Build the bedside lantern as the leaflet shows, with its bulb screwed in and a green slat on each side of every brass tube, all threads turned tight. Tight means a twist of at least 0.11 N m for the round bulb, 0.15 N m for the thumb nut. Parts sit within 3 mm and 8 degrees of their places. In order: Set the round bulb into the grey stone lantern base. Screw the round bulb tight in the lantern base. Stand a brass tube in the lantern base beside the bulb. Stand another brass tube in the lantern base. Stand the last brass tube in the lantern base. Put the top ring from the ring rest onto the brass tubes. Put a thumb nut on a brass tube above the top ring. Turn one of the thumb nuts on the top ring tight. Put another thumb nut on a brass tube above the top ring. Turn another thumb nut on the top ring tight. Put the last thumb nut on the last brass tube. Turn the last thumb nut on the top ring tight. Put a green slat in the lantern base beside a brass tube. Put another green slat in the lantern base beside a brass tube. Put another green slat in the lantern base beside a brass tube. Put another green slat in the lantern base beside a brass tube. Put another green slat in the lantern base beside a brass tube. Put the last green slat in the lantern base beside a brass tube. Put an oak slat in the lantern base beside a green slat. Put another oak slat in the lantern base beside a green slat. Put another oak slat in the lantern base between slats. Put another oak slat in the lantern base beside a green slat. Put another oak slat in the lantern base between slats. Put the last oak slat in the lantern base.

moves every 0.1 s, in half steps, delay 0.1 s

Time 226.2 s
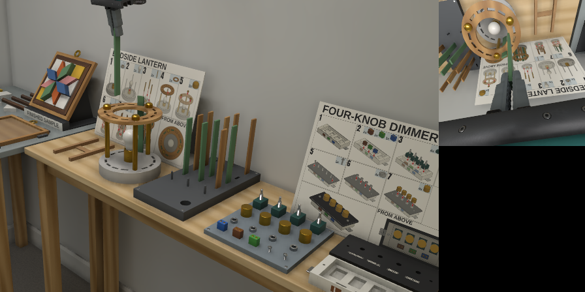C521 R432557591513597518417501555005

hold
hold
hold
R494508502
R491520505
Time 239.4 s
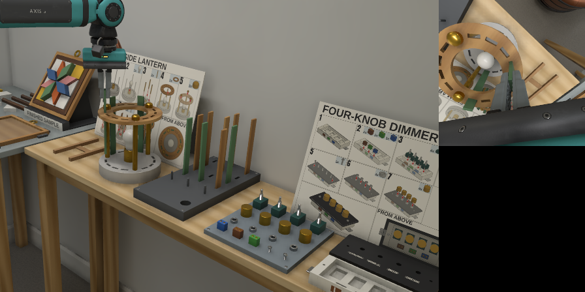C521 R427600578500600500403500475005

R498534500
R497522497
hold
hold
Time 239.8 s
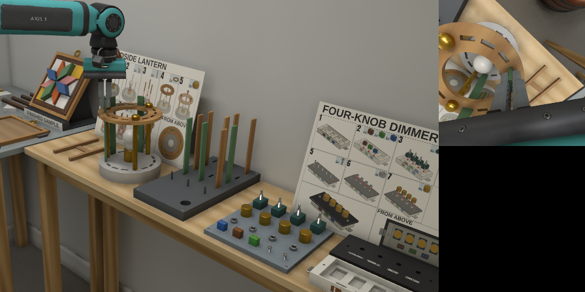C521 R427605578500600500403500475005

R498498500
hold
hold
hold
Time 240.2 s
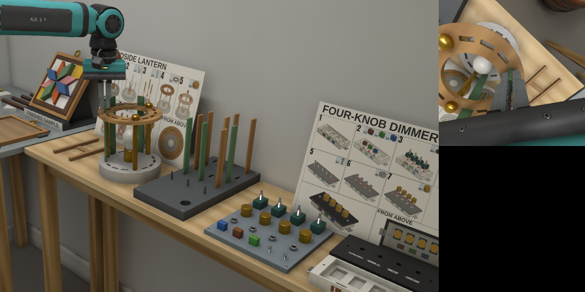C521 R427605578500600500403500475005

R498504500
R498510500500500500519
hold
R499504498
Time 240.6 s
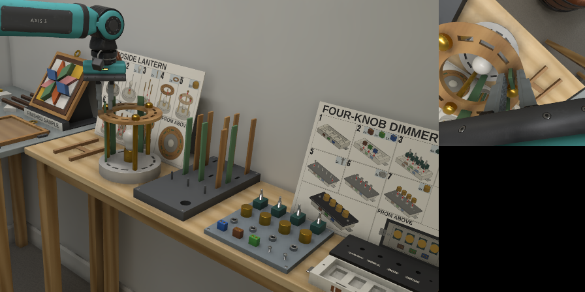C521 R427607578500600500403500475024

hold
R499494498
R498472499
R500448498500502500500
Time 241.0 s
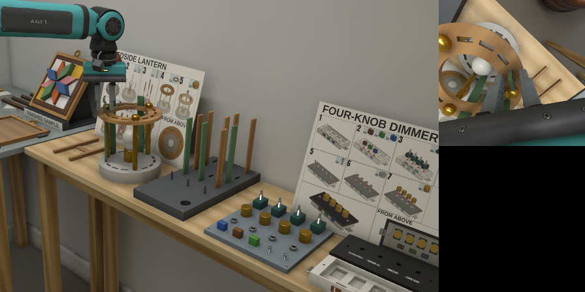C521 R427606578500600500403500475024

R520444495500514500500
R544454489500528500500
R565472486500540500500
R572482483500546500508
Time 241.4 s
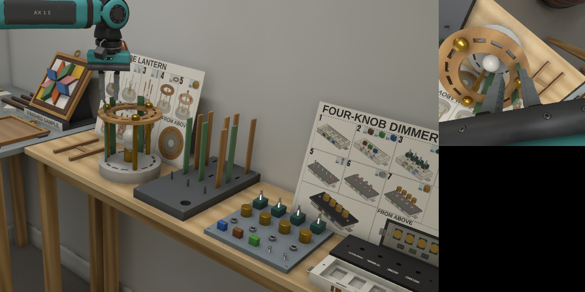C521 R435597577500600500400500492024

R574490482500546500500
R577492483500546498500
R576494484500546498500
R577494484500546498500
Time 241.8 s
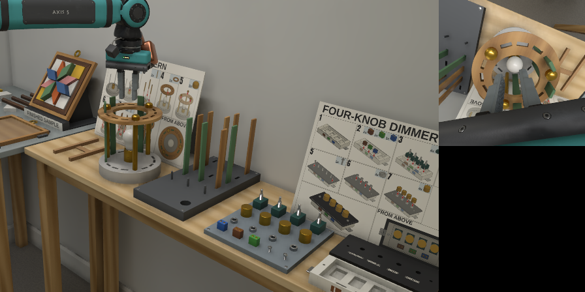C521 R447597574500600500401500517031

R576496483500546500500
R576496483500544500500
R576498481499544498500
R575498483499544498500
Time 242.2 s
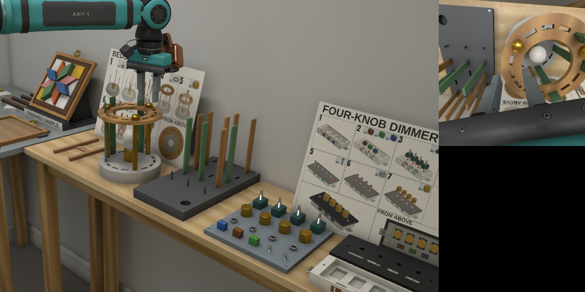C521 R461596571500600501410500544032

R584498481499540498500
R595500480500532500500
R610502478500520500500
R620504474
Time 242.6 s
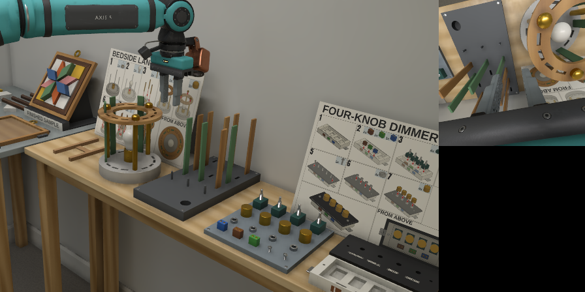C521 R477597568500600501421499561032

R626506473
R628510472499500498500
R627516473
R622524474
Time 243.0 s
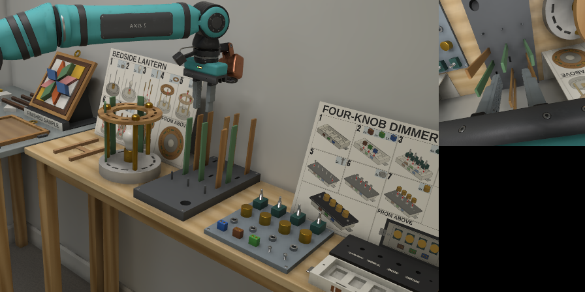C521 R501599563500600500422500562032

R598542478
R567556485
R534556491
R512546496
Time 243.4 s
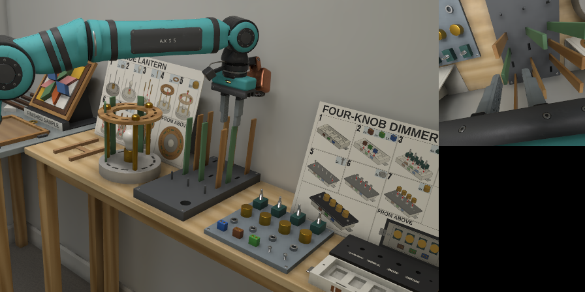C521 R515608561500600500422500562032

R500526497
hold
hold
hold
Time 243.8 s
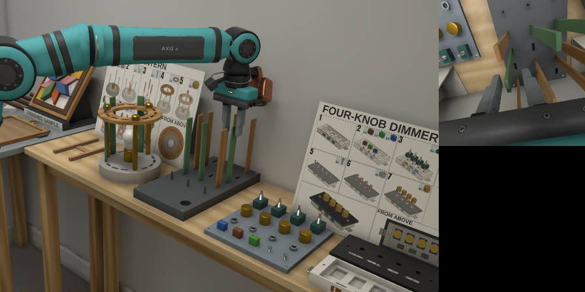C521 R515611560500600500422500562032

R497496500500500500468
hold
hold
hold
R497492500
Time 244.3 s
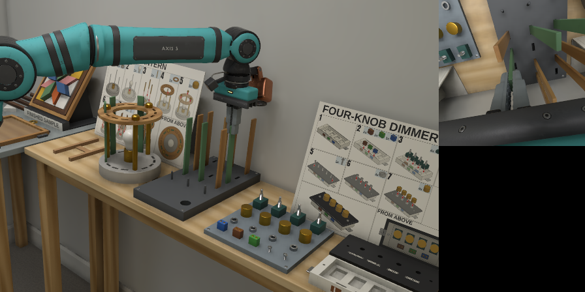C521 R515611560500600500422500562005

R497468500
R497436500
R497402500
R496382498500502500500
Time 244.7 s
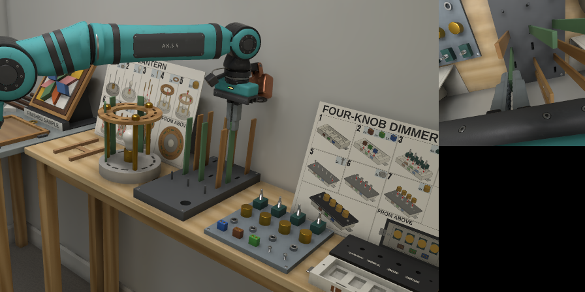C521 R515605560500600500422500562005

R496372498500512500500
R497370500500522500500
R497368500500530500500
R494370500500534500500
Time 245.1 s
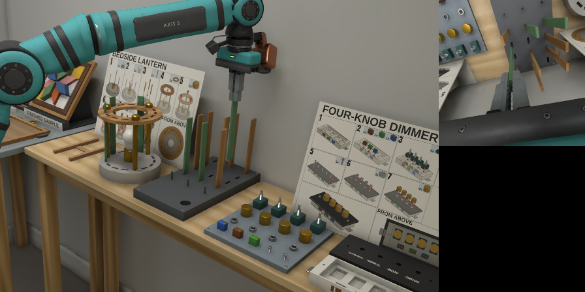C521 R515583560500600500427500568005

R479380499499534501500
R455398499500536500500
R419424501500536500500
R390448501500536500500
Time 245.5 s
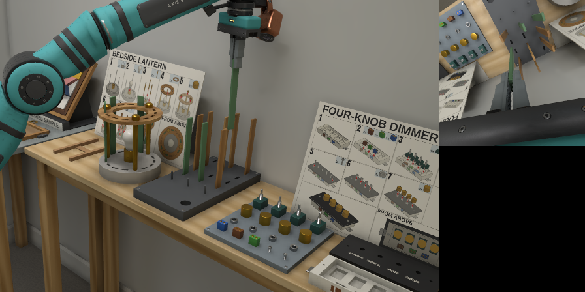C521 R511563561500600500443500582005

R373466501500534500500
R369478504500534500500
R369486503500534500500
R369490504500534500500
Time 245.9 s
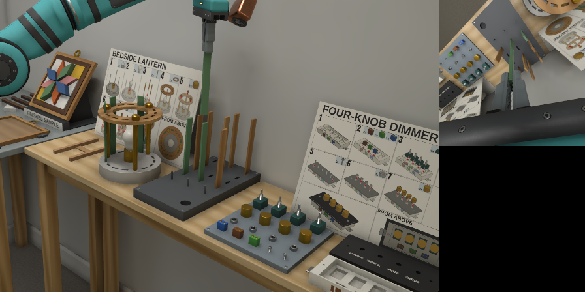C521 R490558561500600500462500593005

R368490504500534500500
R367492504502534501500
R367494505502534501500
R369494504500534500500
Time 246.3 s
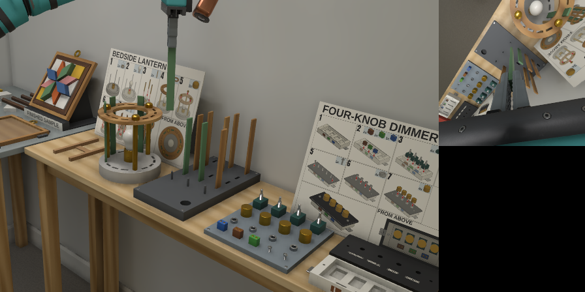C521 R467557562500600500483500598005

R378496502500532500500
R393500502500528500500
R422506501500520500500
R450510500500514502500
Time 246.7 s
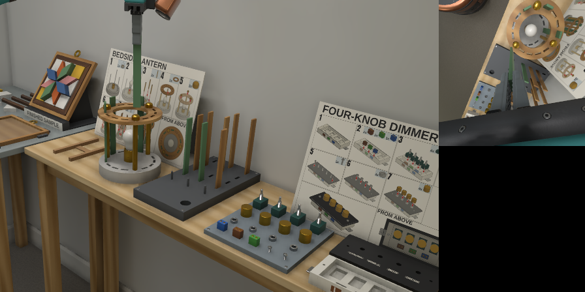C521 R447557563501600500501500600005

R474508501
hold
hold
hold
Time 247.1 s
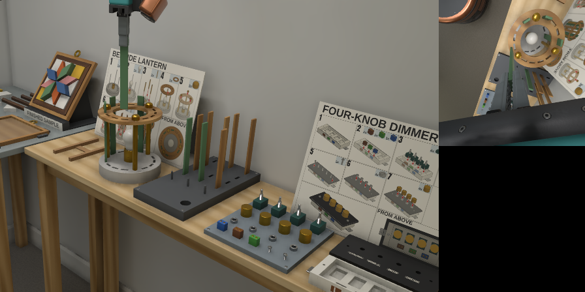C521 R442559563500600500506500600005

R498506502
R498518506
R497526510
R497528512
